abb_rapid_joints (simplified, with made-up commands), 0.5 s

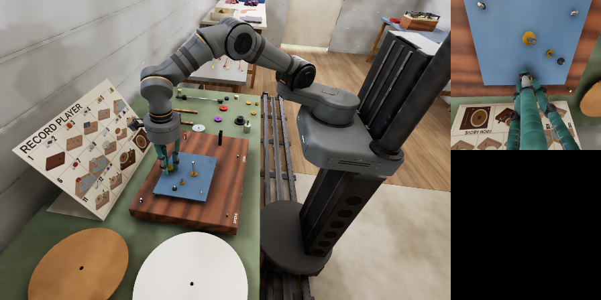R joints 24 -59 55 66 -19 69 153, 592 207 91, 0 0 -100, -68 74 0, 27. Torso joints 743. Base. Camera 370 729 651, 5 -75 -66, -99 -12 6
MoveAbsJ [23.7,-58.7,54.9,66.4,-19.1,69.0,153.4], v10, fine, tool0;
g_MoveTo 26.7;
Set_torso [743.4];
Set_base [0.0,0.0,0.0];

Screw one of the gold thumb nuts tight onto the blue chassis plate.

MoveAbsJ [23.9,-58.9,54.8,66.7,-19.0,68.8,157.5], v10, fine, tool0;
g_MoveTo 36.3;
Set_base [0.0,-0.1,0.0];
